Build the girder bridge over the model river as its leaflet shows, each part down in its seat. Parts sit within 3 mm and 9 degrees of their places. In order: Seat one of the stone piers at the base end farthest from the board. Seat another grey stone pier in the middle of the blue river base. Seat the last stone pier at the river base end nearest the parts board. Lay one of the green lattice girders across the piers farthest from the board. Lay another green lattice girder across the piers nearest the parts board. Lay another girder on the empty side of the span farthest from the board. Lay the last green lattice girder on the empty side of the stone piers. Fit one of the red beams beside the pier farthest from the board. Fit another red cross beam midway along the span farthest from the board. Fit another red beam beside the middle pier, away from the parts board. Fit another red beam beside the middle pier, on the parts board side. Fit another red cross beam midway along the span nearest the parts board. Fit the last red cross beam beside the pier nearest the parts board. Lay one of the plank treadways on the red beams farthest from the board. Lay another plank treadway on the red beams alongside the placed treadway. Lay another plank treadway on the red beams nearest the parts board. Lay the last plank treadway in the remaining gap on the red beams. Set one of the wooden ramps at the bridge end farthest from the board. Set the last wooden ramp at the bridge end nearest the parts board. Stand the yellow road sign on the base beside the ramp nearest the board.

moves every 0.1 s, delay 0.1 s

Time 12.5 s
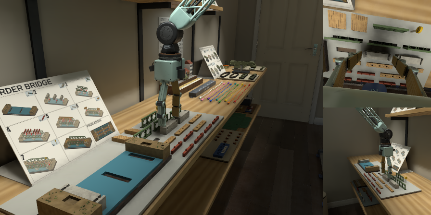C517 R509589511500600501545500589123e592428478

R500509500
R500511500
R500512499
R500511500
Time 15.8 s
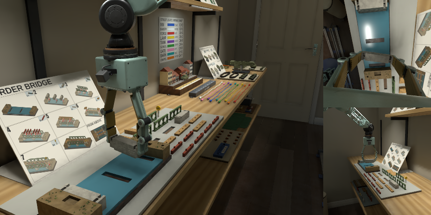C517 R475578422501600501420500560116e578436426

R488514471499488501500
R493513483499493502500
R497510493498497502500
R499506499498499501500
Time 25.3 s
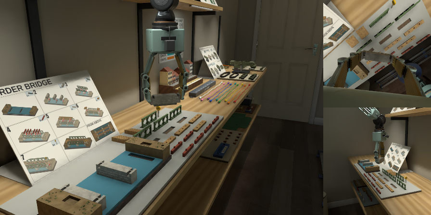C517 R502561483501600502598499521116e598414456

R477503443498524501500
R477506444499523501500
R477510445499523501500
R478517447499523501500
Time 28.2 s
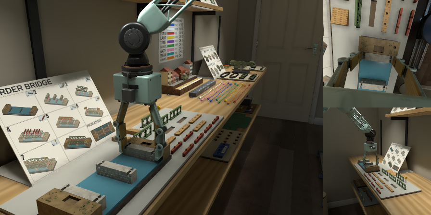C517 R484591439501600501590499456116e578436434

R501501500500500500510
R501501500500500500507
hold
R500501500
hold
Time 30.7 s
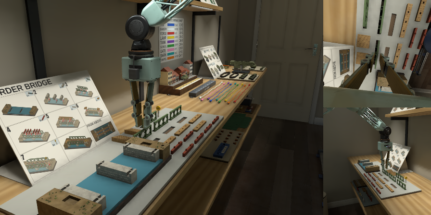C517 R483585486500600499590500456022e581438462

hold
hold
hold
R500503499
R499507499500501499500
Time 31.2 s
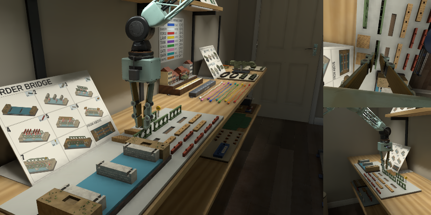C517 R483586486500600500590500456022e580439462

R499511499
R500512499500500500500
R500511500
R500511500
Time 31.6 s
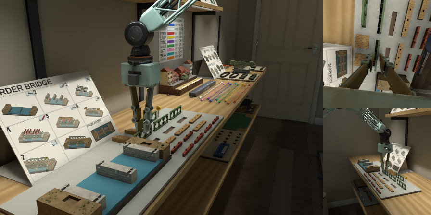C517 R483590486501600500589499455022e579441462

R500509500
R501504500500500500479
R500501500
hold
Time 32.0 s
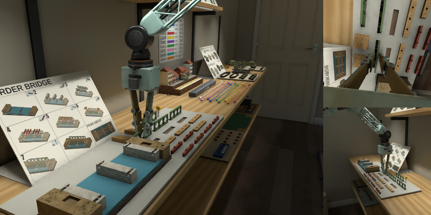C517 R483593486501600500589499455019e578443462

hold
hold
hold
R500499500
R500494500
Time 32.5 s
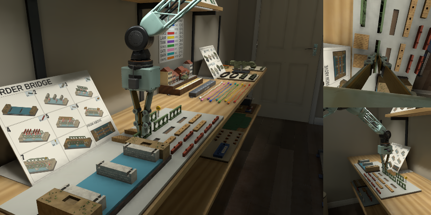C517 R483593486501600500589499455005e578443462

R500488500
R500476498500498500500
R498468494500494500500
R495463485500485499500
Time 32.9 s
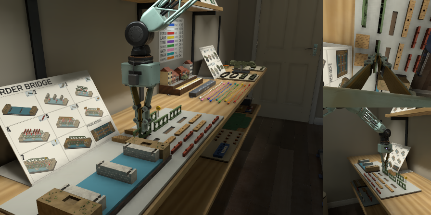C517 R483586485500600500590500457005e581438461

R491466477500476499500
R488473470500469499500
R488479467500465500500
R487487466500464500500
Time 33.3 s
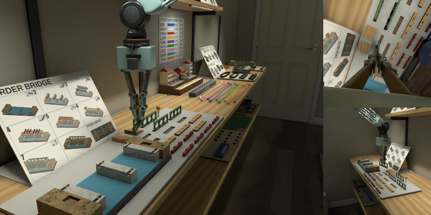C517 R479572475500600500600500494005e582434453

R487490465499464500500
R486493465499463500500
R487495465499463500500
R487497464499463500500
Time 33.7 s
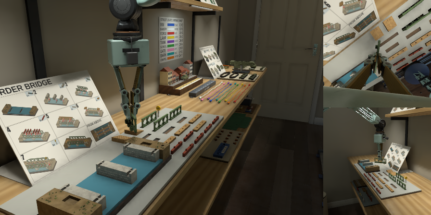C517 R473568460501600500588499548005e579435445

R487498465499463500500
R487499465499463500500
R486500465499463501500
R486501464499462501500
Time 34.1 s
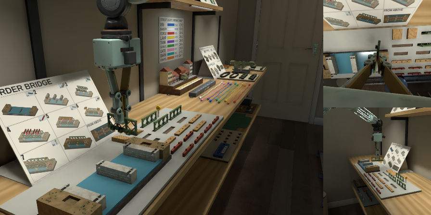C517 R468567445501600500549499587005e576439436

R487500465500463501500
R487500465500463501500
R487501465499463500500
R486503464499462500500
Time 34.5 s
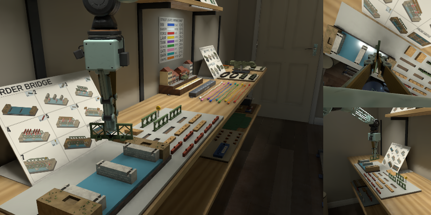C517 R462567429500600501495499600005e573445428

R487502465499463500500
R487502465499463501500
R487504466499463501500
R487505467499465501500
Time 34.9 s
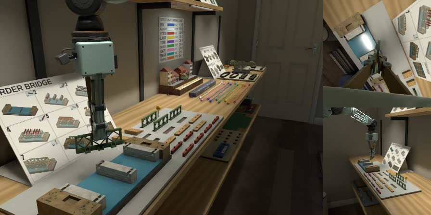C517 R457568414501600500442500581005e569453419

R489506470500469501500
R491507477499476501500
R494508484499484501500
R497507492499491501500
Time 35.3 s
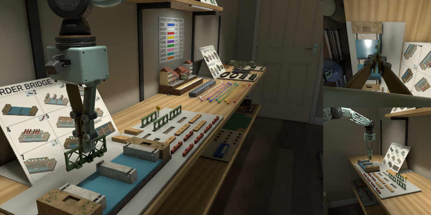C517 R452571402501600501414500551005e566460413

R499506496499495500500
R499505499
R500504500
hold
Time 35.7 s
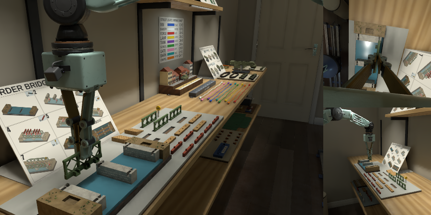C517 R452573401501600500411501545005e566461413

R500499500500500501500
hold
hold
R500504500501500500500
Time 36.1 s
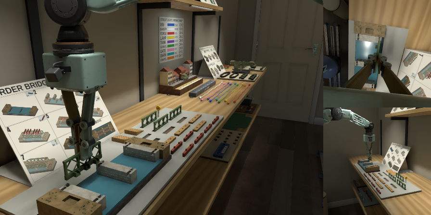C517 R452573401500600500411500545005e566461413

R500506500501500501500
R500507500
R500506500
R500506500
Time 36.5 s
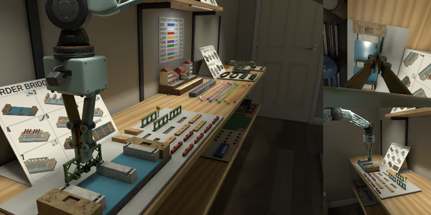C517 R452575401499600501411499545005e566461413

R500506500
R500506500
R500507500
R500507500
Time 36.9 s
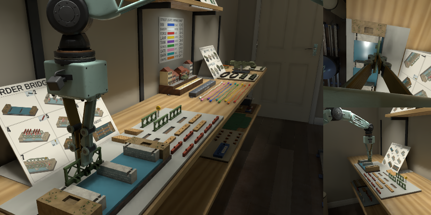C517 R452578401499600501411499545005e565462412

R500504500
R500502500
hold
hold
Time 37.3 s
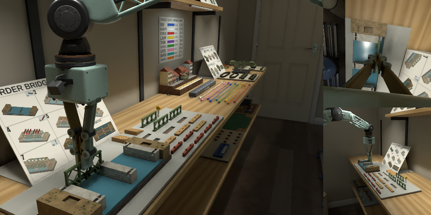C517 R452580401499600500411499545005e565462413

R500501500500500500513
hold
hold
hold
hold
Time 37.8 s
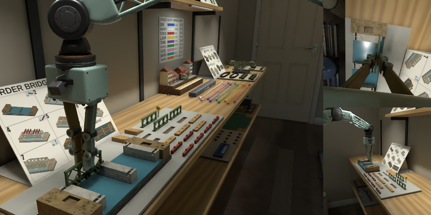C517 R452580401499600500411499545019e565462413

hold
R500496500
R500491500
R500483501
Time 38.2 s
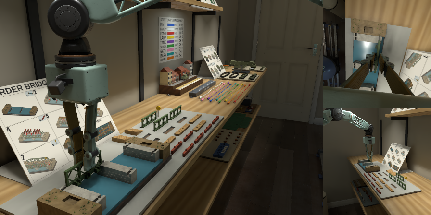C517 R452579401499600500411499545019e566462413

R501478503
R505479511
R510484524
R515489539
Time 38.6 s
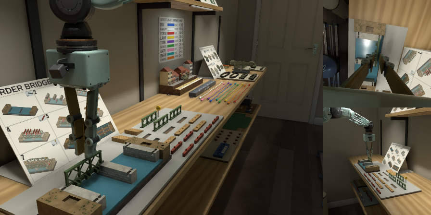C517 R454570406499600501410498545019e569454415

R521492550
R523495555500500499500
R524496558
R524498559
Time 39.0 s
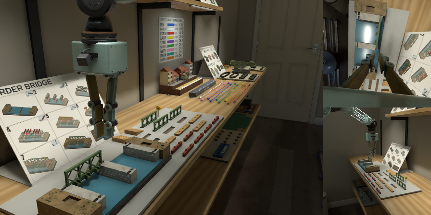C517 R463568429498600500410498545019e575441429

R525499559
R524499558
R524500558
R524499558
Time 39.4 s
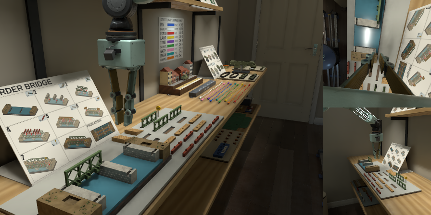C517 R472568451498600500410499545019e579434440

R524500559
R524500559
R524500558
R523501558
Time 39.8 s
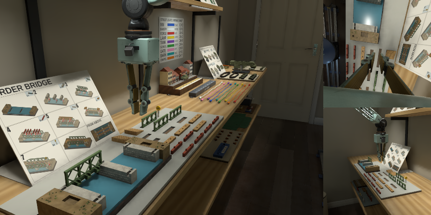C517 R484568480499600500410499545019e587428457

R524502558
R524505558
R524510557501500499500
R522516553
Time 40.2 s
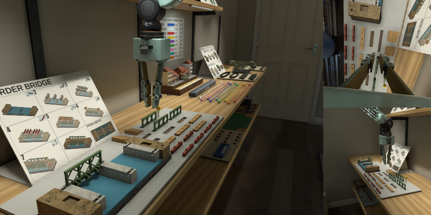C517 R493569502499600499410499545019e590426468

R519523547501500499500
R514527536
R509527522
R504521508
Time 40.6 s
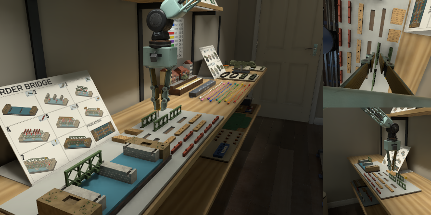C517 R500581521500600499410500545019e591432482

R501514502
R500509500
R500505500
hold
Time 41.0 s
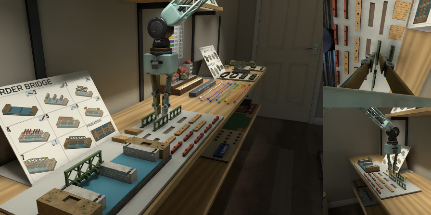C517 R500585521500600500410500544019e590434483

hold
hold
R500504499
R500508499
R500511500
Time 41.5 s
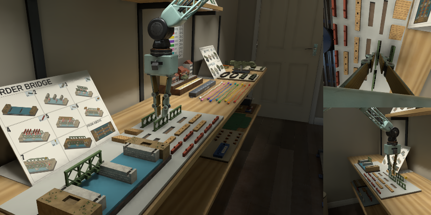C517 R500587521500600500410500545019e590435483

R500512501
R499512500
R499511500
R500508500
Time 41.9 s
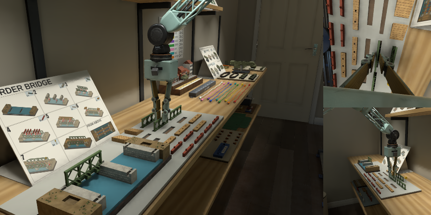C517 R500592521500600500410500545019e588438483

R501505500499500500481
hold
hold
hold
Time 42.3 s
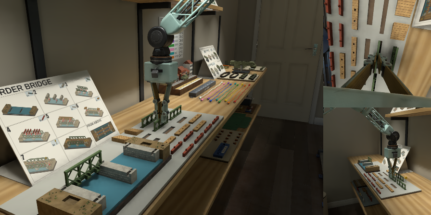C517 R500593521500600499410500545006e588439484

hold
hold
R500499500
R500494500
R500487500
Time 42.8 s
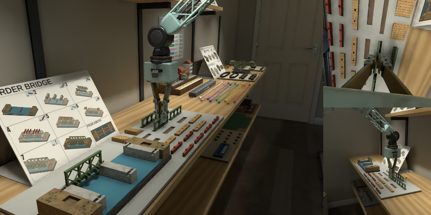C517 R500592521500600499410500545005e588438484

R499476498500502500500
R498466495500505500500
R495458487500513499500
R492458479500521499500
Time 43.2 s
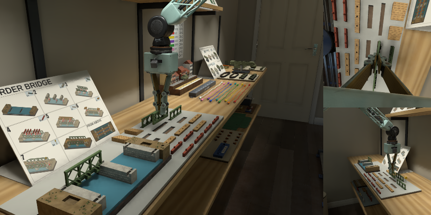C517 R500581520499600500413500550005e591433482

R488465471500528499500
R487473466500533499500
R486480464500535499500
R486484463499536500500
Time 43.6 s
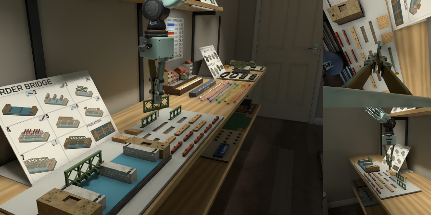C517 R495567507500600501443500582005e593426473

R486489463499536500500
R486492464499536500500
R486494464499536500500
R487495465499535500500
